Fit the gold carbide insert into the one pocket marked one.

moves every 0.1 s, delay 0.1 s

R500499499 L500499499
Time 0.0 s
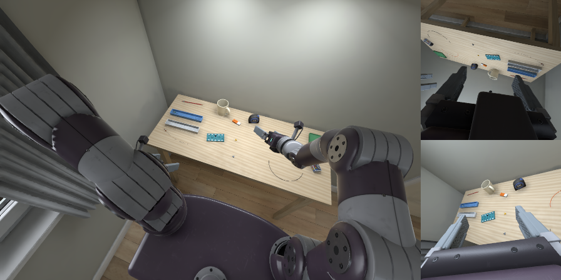C556 R564659367475550583591540503094e569569287 L457663332544576548415518549094e443551296

R500502499 L500502499
R500509499e500510500 L501509499e500510500
R501517499e500518500 L501517499e500518500
R501523499e501522501 L501522499e499523501
R500524499e501524502 L500524499e497524502
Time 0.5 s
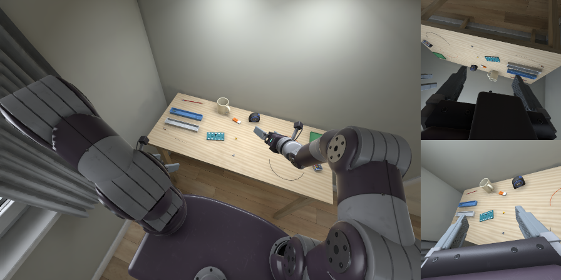C556 R564660367475551582591540503094e569570288 L457664332544576548415518549094e442552296

R500522499e500523501 L500523500e499523501
R500518499e499520498 L500518499e503519498
R500510499e499512497 L500509499e505511496
hold
R501499499
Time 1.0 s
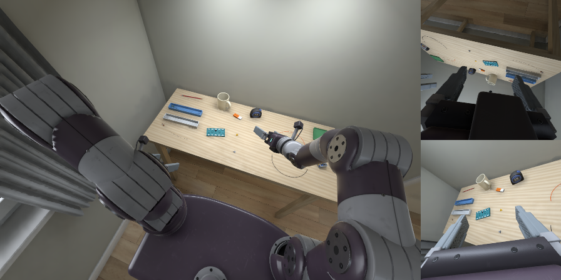C556 R564659367475550583591540503094e569569287 L457663332544576548415518549094e443552295

hold
hold
L502501500500501500500
L509503504500507502500
L518507509500514505500
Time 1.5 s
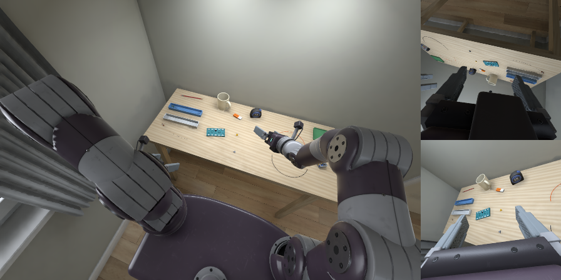C556 R564659367475550583591540503094e569569287 L459664333545577546417517553094e443552297

L525510515500520507500
L530512519500524509500
L531512520501525510500
L530512520502526509500
L529512519503526509500
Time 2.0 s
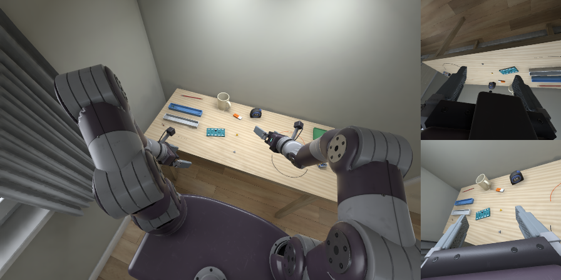C556 R564659367475551583591540503094e569569287 L474671343547585525445506584094e453556311

L529512520503526509500
L528512520504526509500
L528512520504526510500
L527512520505526510500
L526512520506526509500
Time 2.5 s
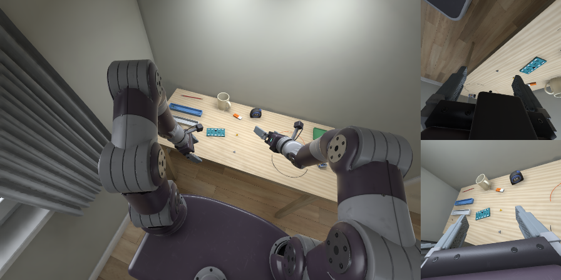C556 R564659367475551583591540503094e569569287 L489679354538592508492494600094e467561325

L525511519506525508500
L525511519506526509500
L525512520507526509500
L525512520508525508500
L524512520508526508500
